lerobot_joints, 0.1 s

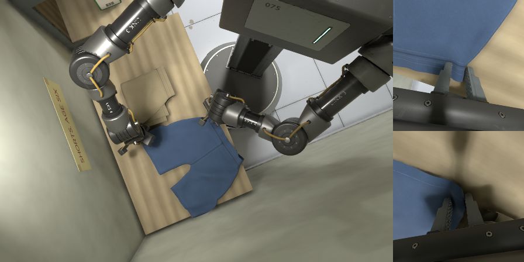R joints 73 36 -123 76 -41 -1 -38, 509 -339 15, 1 9 -100, -16 -98 -10, 24. L joints 58 -16 -114 77 -64 -39 -39, 344 -109 17, 20 -9 -98, -66 -75 -7, 24. Torso joints 890. Base. Camera 497 -123 1226, -7 -2 -100, -32 95 0
{"right_j1.pos": 73.0, "right_j2.pos": 36.3, "right_j3.pos": -123.0, "right_j4.pos": 76.4, "right_j5.pos": -40.9, "right_j6.pos": -0.7, "right_j7.pos": -38.4, "right_grip.pos": 22, "left_j1.pos": 57.9, "left_j2.pos": -15.9, "left_j3.pos": -113.6, "left_j4.pos": 77.4, "left_j5.pos": -64.4, "left_j6.pos": -39.0, "left_j7.pos": -39.4, "left_grip.pos": 22, "t1.pos": 890.0, "forward.pos": 0.0, "left.pos": 0.0, "turn_left.pos": 0.0}

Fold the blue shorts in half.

{"right_j1.pos": 73.0, "right_j2.pos": 36.1, "right_j3.pos": -123.0, "right_j4.pos": 76.2, "right_j5.pos": -41.0, "right_j6.pos": -0.6, "right_j7.pos": -38.4, "right_grip.pos": 18, "left_j1.pos": 57.9, "left_j2.pos": -15.7, "left_j3.pos": -113.6, "left_j4.pos": 77.6, "left_j5.pos": -64.3, "left_j6.pos": -39.0, "left_j7.pos": -39.6, "left_grip.pos": 17, "t1.pos": 889.9, "forward.pos": 0.0, "left.pos": 0.0, "turn_left.pos": 0.0}
